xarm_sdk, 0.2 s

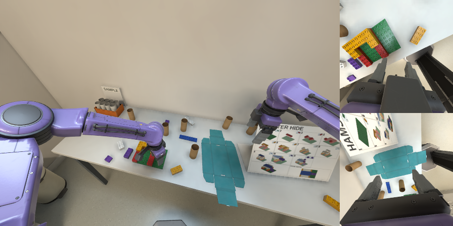R 444 -377 307, 0 0 -100, -97 26 0, 83. L 427 54 133, 0 1 -100, -82 -57 0, 51. Base. Camera 133 -3 717, 74 -2 -68, -3 -100 0
right.set_servo_cartesian([443.7, -377.0, 307.1, -179.9, 0.0, -104.9])
right.set_gripper_position(755)
left.set_servo_cartesian([426.9, 54.2, 132.7, -180.0, 0.4, -55.4])
left.set_gripper_position(465)
base.move(0.0, 0.0, 0.0)

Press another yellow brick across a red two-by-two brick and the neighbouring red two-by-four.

right.set_servo_cartesian([443.8, -376.8, 307.1, -179.9, 0.0, -104.9])
left.set_servo_cartesian([419.3, -0.6, 99.5, -179.8, -0.2, -62.9])
base.move(-0.2, 0.0, 0.0)
